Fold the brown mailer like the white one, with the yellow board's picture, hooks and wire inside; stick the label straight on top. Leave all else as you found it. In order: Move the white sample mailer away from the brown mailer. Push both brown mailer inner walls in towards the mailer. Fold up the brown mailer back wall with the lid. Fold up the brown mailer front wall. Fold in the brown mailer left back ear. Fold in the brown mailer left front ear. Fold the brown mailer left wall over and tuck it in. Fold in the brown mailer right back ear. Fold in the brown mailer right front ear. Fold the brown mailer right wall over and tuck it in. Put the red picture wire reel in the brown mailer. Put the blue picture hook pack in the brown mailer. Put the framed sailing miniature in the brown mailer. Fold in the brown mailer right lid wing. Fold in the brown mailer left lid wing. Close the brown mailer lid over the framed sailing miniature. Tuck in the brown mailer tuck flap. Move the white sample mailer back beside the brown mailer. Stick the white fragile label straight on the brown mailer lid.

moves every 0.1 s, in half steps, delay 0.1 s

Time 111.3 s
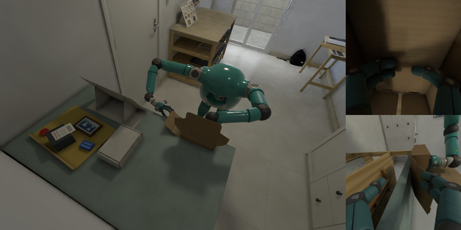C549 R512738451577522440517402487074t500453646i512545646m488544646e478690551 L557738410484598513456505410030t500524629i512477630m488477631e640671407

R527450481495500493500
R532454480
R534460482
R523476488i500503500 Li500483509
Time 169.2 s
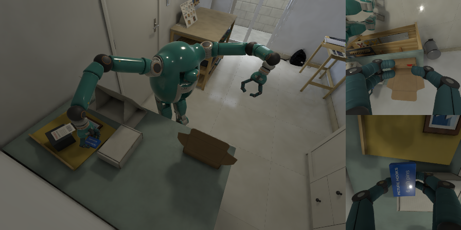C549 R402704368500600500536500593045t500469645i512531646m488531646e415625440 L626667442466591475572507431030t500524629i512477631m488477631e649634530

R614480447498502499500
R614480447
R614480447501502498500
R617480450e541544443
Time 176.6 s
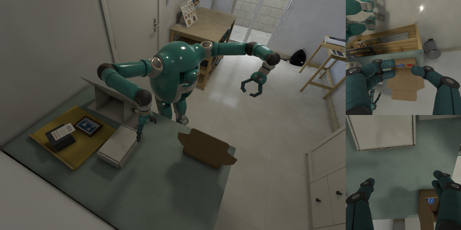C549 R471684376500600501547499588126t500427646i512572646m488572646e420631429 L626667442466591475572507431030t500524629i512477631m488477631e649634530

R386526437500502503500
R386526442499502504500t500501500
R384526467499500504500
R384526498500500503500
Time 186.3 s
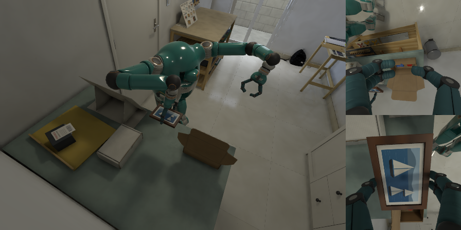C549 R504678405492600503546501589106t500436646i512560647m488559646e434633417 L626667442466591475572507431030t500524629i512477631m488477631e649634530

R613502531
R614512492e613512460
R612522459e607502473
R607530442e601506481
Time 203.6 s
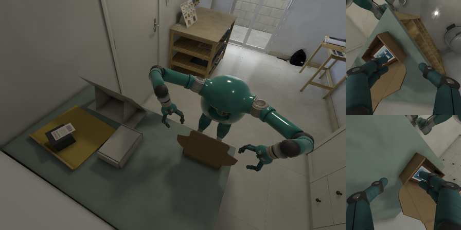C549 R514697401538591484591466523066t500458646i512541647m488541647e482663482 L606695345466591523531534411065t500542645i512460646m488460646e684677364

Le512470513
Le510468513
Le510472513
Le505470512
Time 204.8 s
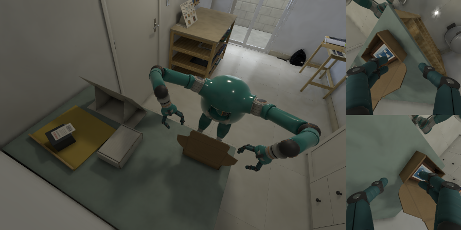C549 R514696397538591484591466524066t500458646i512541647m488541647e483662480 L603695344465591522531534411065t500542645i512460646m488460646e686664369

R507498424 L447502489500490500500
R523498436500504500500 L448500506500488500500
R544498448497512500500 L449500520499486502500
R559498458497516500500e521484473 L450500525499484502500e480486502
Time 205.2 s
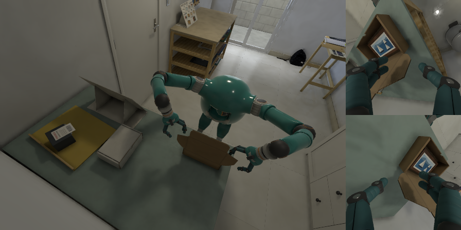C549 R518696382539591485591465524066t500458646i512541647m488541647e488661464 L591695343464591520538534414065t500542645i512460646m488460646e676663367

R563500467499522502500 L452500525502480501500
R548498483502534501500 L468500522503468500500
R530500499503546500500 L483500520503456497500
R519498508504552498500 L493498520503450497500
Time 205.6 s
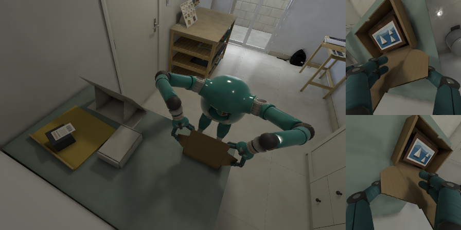C549 R529696376534592478594466504066t500457646i512541647m488541647e492658460 L583695348461591513554534423065t500542645i512460646m488460646e673661367

R519498511504552498500 L495498522504448498500
R522500511504552495500 L495500522507446498500
R523498509504550493500 L495498525508448499500
R525496511501540483500t500502500 L494496526513460509500
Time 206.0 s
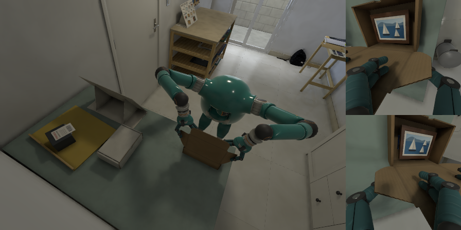C549 R533696378524592468586465464068t500456646i512541647m488541647e492653465 L581695353460592499581536454065t500543645i512460646m488461646e677656370

R525494511495526472500t500503500 L494494526519474521500m500497500
R522492511488510461500t500504500 L496492523523490535500e552520507
R518490513481496455500 L499490520523504544500t500497500m500497500
R505490512478490449500t500505499 L507490511525510548500
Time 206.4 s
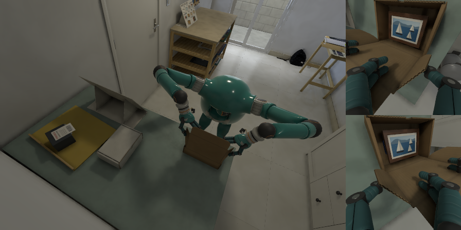C549 R538694380539583460572446458068t500455646i512541647m488541647e488656471 L580693358444582506577555469069t500545645i512460646m488459646e684658371

R492492512477488446500t500506499 L512492502527512552500t500495500m500500501
R487496510476490445500e468556549 L517494496528510553500
R487496510476490445500t500506500 L518496494527510552500t500494500m500501500
R485498508479492445500 L515496495528508550500
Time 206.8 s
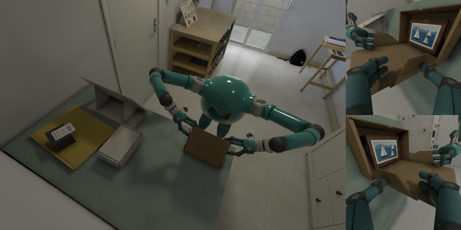C549 R537691383572549452544413477066t500457645i512541647m488541647e479670484 L583691359417549527545587479068t500544645i512460646m488459647e700672373

R484500507483494443500 L515500492532506549500
R483504504488496443500 L515502489539504547500
R483506501492498441500 L513504488542502544500t500496500
R483508501495498441500 L512506486543502542500
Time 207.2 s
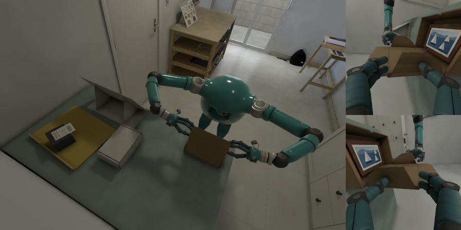C549 R534691384585516450510402486064t500459645i512541647m488541647e477679487 L586690357408515536517599501065t500542645i512460646m488459647e704679374

R483508499501500443500 L509506487544500535500
R488508492519500453500 L502506486549500513500
R493508489540498463500t500501501 L495506488552504492500t500499500
R496508486550494469500t500500501 L492508488555506481500
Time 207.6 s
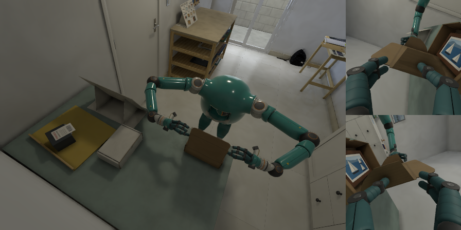C549 R530692383585488449474406478063t500461645i512541647m488541647e475689487 L587691353407488536501594534063t500539645i512460646m488459647e705687373

R497508485553494472500e503486484 L492510488556504477500t500501500e488490495
R499508483553494472500t500499500 L489510488555504476500
R499508486551496478500 L489506491548506475500t500503501
R511502491535492506500t500499500 L487502502518508470500
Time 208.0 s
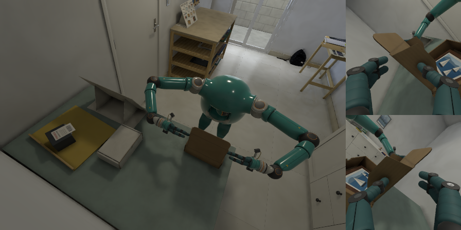C549 R528694379584492447457431442064t500459646i512541647m488541647e476686484 L586694350406491534519569570063t500539645i512460646m488459647e702685371

R521494497516486537500 L484494515482514466500t500503501
R525490498507484551500 L483492520463516463500
R526494501503486552500 L485494521459514465500t500503500
R524504515486488541500t500499500 L496502526459512483500t500503500
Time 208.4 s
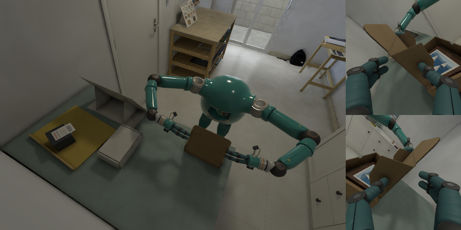C549 R532694379587518455481428433065t500459646i512541647m488541647e477680481 L583693352411518541540573555065t500541646i512460646m488459647e699680370

R522512529468488528500 L510512535459510507500
R521518537460488519500 L516518540461510522500
R521518537457490516500 L516518540461510524500
R518522534456490515500 L514522536459512523500t500501499
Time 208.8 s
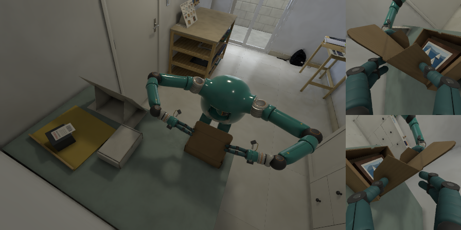C549 R536696385586526457502413451065t500458646i512541647m488541647e477678484 L586696359412525541538588529067t500543646i512459646m488459647e701678372

R517526533457488516500 L514526533461512522500
R514532530459486517500 L512532532461514522500t500500499
R514532527459486517500 L512534529459514520500i500501501
R514534527459486517500t500499499e498508514 L512536529459514520500i500503500m500501500
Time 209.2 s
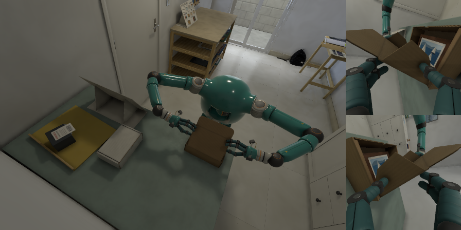C549 R539702392587523457516403482066t500458646i512542647m488541647e476681490 L589701366412522542524597498070t500543645i512454646m488459647e707680375

R512530523462486517500 L510532525462514520500t500495500i500506500m500504500
R507518514476490513500t500500499 L505520515476508513500t500491500i500510500m500507500
R500508506490496505500t500500501 L502508507490504505500t500489499i500511499m500508499
Lt500493500i500509500m500504500
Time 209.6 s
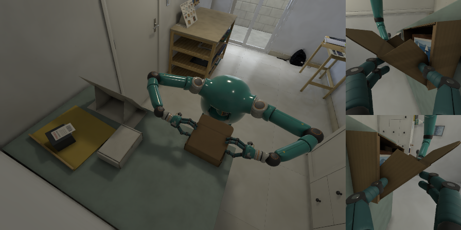C549 R541707396588522459527404505066t500457645i512541647m488541647e476683493 L591706370413522544512596476060t500538645i512456647m488465646e709682377

R500500500 Lt500495500i500509500m500503500
L498500499500500500500
Rt500501500 Lt500498500i500506500m500501500
R498496499502500513500 L500498497492500491500t500500501m500499500
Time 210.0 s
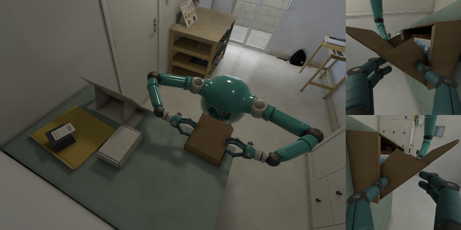C549 R541707396588522459527404505067t500457646i512541647m488541647e476683493 L591706370413522544512596476055t500535645i512459647m488468646e709682377

R493492496507500532500 L501494493477502475500t500501500i500504499
R488488495509498547500 L505490488466502463500m500498500e487464500
R484488494511498554500 L505490485464502459500t500501500i500503500e478460495
R487490494508500543500 L503492487473500467500t500506500i500499500m500492500e480472493
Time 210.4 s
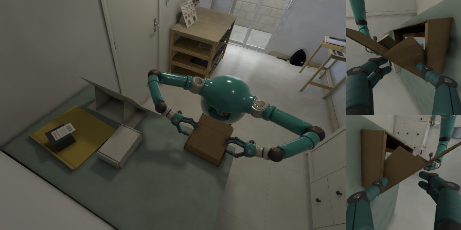C549 R539706396580546462550414501066t500458646i512541647m488541647e477678492 L592705368420546539530586459056t500536645i512460646m488466646e707678377

R493496496503502521500 L502498491486498483500
hold
L500500500
hold
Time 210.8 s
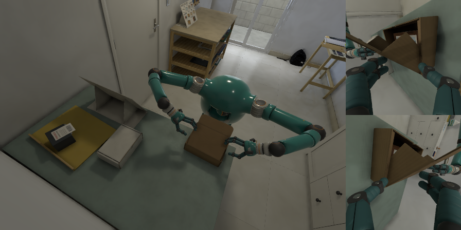C549 R538706395572558462562422498066t500458646i512541647m488541647e478674490 L592705367426558533539578451066t500541645i512458646m488459646e705674376

L495504490492508501500
L484512473479518500500i500501500
L474520459470526501500
L471522457471530504500
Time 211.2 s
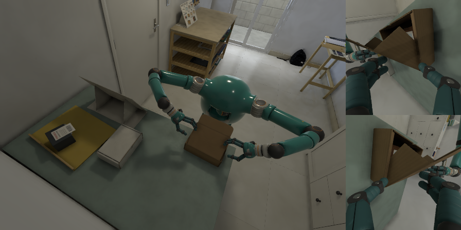C549 R538706395572558462562422499066t500458646i512541647m488541647e478674490 L589707362429562534532571438066t500542645i512458646m488459646e699675372

L470524458477534509500i500502500
L467524461486540517500
L462524473499538520500
L460522492512530523500
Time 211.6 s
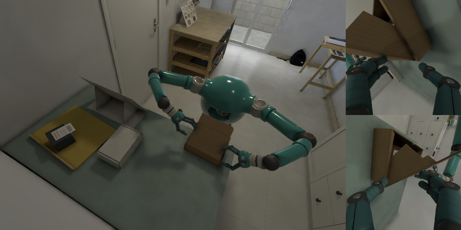C549 R538705395572558462562422499066t500458646i512541647m488541647e478674490 L583712355433560544509565425066t500542645i512458646m488459646e690679366

L457516511523522525500i500502501
L458512522532516524500
R499478504499488504500 L455510528535514524500i500500501
R497438510495466512500 L455510528536514526500i500499499
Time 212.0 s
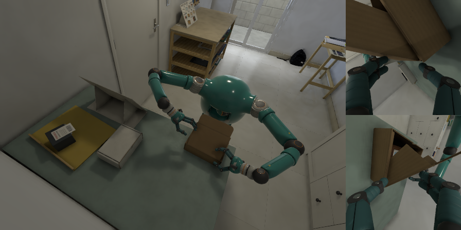C549 R538704396573559465563422501066t500458646i512541647m488541647e478673489 L573715359433534566483580442066t500542645i512460647m488459646e676693360

R504412517494452516500 L465510523530512520500i500499499
R519412521494450516500 L482506511
R541428529495456515500
R565448537495464512500
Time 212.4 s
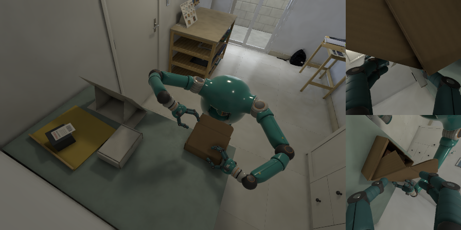C549 R540688399574565485567429524066t500458646i512541647m488541647e480670480 L568715362435519573473585454066t500542645i512459646m488459646e670700359

R581462540497468510500e519468472
R584466540497470510500
R584466540497470510500
R584466540495470509500
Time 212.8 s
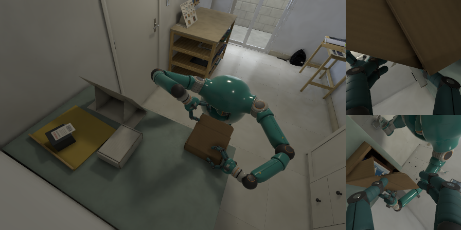C549 R557680408570571500564436542066t500458646i512541647m488541647e484663473 L568715362435519573473585454066t500542645i512459646m488459646e670700359

R586464541496470507500
R584464543498472509500
R585476530497470510500
R587492512497466510500
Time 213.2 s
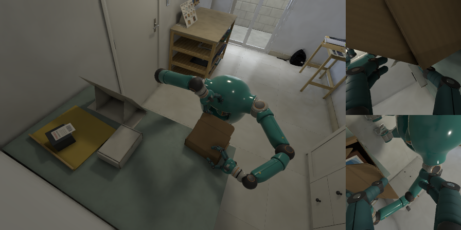C549 R575672417564576513558442557066t500458646i512541647m488541647e491656463 L568715362435519573473585454066t500542645i512459646m488459646e670700359

R585512486497464510500
R581530464495462512500
R560532464495472509500e568494432
R530518481497486503500
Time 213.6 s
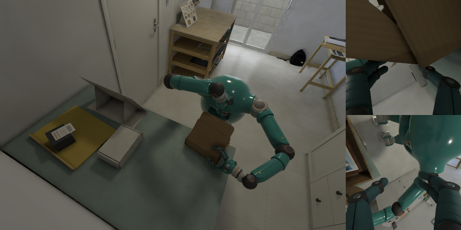C549 R592676414551581527545448573066t500458646i512541647m488541647e506652446 L568715362435519573473585454066t500542645i512459646m488459646e670700359

Li500500501
hold
R498500499500502500500
R498490490504504498500
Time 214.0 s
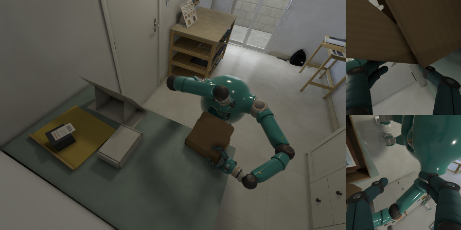C549 R594677412550582528543449575066t500458646i512541647m488541647e510652442 L568715362435519573473585454066t500542645i512459647m488459646e670700359

R494474476511508493500 Li500501500
R492464467518510489500
R491464464519510487500
R493478471513508490500
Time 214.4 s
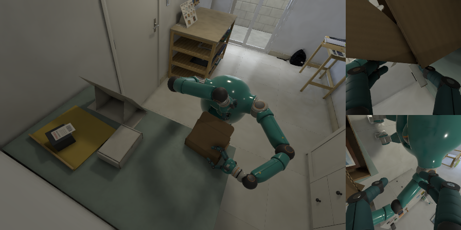C549 R593671407556576532543440567066t500458646i512541647m488541647e511653440 L568715362435519573473585454066t500542645i512459647m488459646e670700359

R494504482
R500524497500502500500
R509530511495504503500
R516530519491504508500 L500500503499502502500
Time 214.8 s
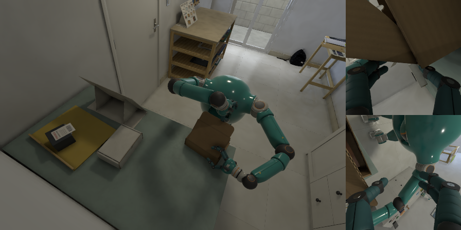C549 R592672404560573533544436563065t500459646i512541647m488541647e512655438 L568715362435519573473585454066t500542645i512459647m488459646e670700359

R519532521489504509500 L498500506500506500500
R518534518491506508500t500498500 L495500509500508500500
R517536517489506507500t500497499 L494500510500510500500
R517538517488504508500 L497502510500510500500
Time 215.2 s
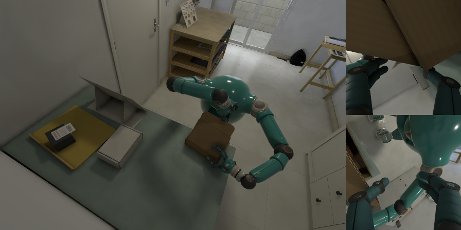C549 R597680409555580523551446567064t500460646i512541647m488541647e509653442 L568715364439519577470584455066t500542645i512459647m488459646e667701359

R517538517489504509500 L497502510500510500500
R511530512493504505500t500496500 L495500509500508500500
R505516504 L495500509500508500500
R500506500500502500500t500496500 L496500507500508500500
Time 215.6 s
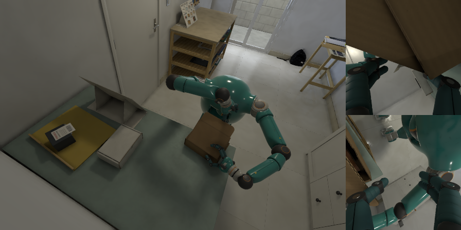C549 R599685412552584517554452569065t500459645i512541647m488541647e509652443 L567715366443519580468584457066t500542645i512459647m488459646e665701359

hold
hold
Rt500497501
Rt500497501
hold
hold
L498502499
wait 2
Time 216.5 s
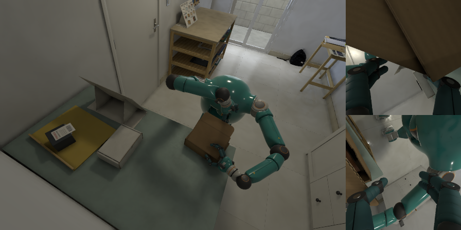C549 R599686412552584517555452568067t500457646i512541647m488541647e509652443 L567715367445519582467584458066t500542645i512459647m488459646e663701359

hold
R501516498497502503500
R504530498492504506500t500498499
R506536500491506508500
R503536497491506508500e501488508
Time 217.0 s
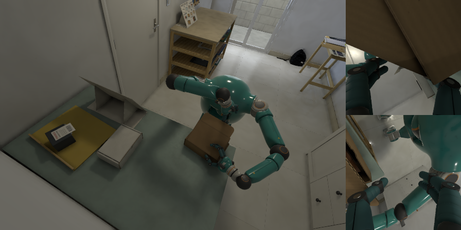C549 R600688412550586513557456569065t500459646i512541647m488541647e509651444 L567715367445519581467584458067t500543645i512459647m488459646e662701359

R500538494491506508500
R498540493489504507500 Lt500498501
R498540493492504506500t500491500
R495540490492504506500t500489500 Lt500496501
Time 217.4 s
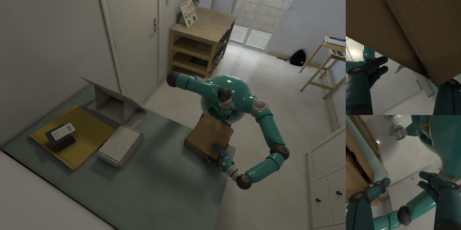C549 R601695413545589504562465570060t500464645i512541647m488541647e510648445 L566715366445519581466584457069t500545645i512459647m488459646e662701359

R496542489492504506500t500487500 Lt500495500
R493542486493504505500t500485500 Lt500493500
R490538484496504502500t500484500
R487534484t500486500 Lt500493500
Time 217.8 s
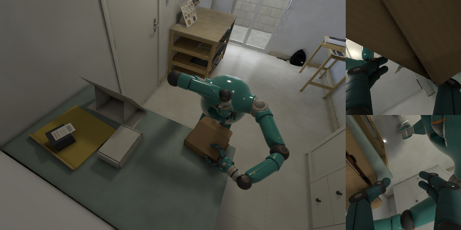C549 R602703412540592497567474570062t500462645i512541647m488541647e511647445 L566715366445520581466583457069t500545646i512459647m488459646e662701359

R487532484500500500500 Lt500493500
R487530481 Li500500499
R488526477501500498500t500495500
R490522475503498497500t500498500 Lt500494499
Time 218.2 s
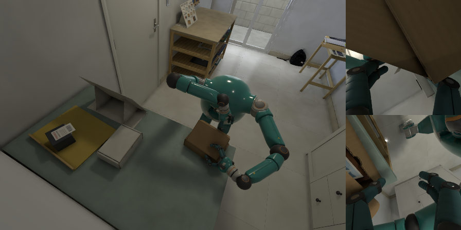C549 R599710409539592496567475570072t500452645i512541647m488541647e509651443 L566715366445519581467584457067t500543646i512458647m488459646e662701359

R492516482505496497500t500499500 L502502504499502502500i500502500
R493510489507496495500t500501500 L503502505495504503500
R494506492508496494500t500503500 L503500505492504503500i500503500
R494504492508496494500t500504500 L503500505492504503500
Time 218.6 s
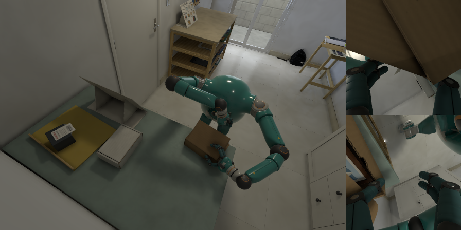C549 R598713406541591499566471570072t500451646i512541647m488541647e508654442 L567716367445520581465583456066t500541645i512457646m488459646e662701359

Rt500503500
Rt500503500 Lt500497500i500503501
hold
Rt500501499
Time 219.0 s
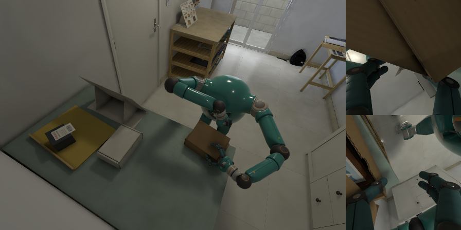C549 R597713405543590502564467569066t500458646i512541647m488541647e507656441 L567715367446522581464581454065t500541645i512458647m488459646e662700359

Lt500498500i500503500
R500500500500500500500t500500499 L500500500500500500500i500503500
hold
Rt500498500 Li500503500
Lt500498500
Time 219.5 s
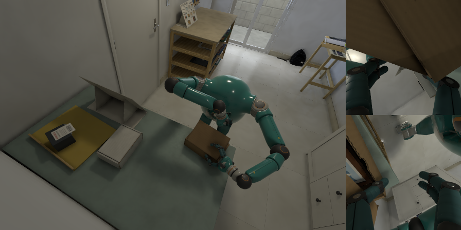C549 R597713406543590502564468570065t500459645i512541647m488541647e507656441 L567715367446522581463581454065t500541646i512459647m488459646e662700359

hold
Rt500498500 Lt500499500
R498500493t500498500 L502502501
R498502490501500498500 L502504504
Rt500498500 L503504505i500502499
R500502494501498498500t500498500
